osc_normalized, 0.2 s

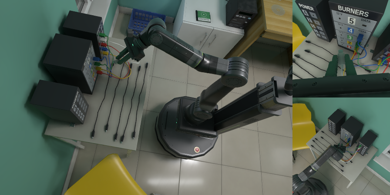R 609 -23 1021, 63 38 -68, 51 -86 0, 17. Base. Camera 486 435 1754, -4 -37 -93, -98 -17 11

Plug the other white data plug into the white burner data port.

[0.235, -0.045, 0.007, 0.019, -0.035, -0.214, 1.00, 0.000, 0.000, 0.000]
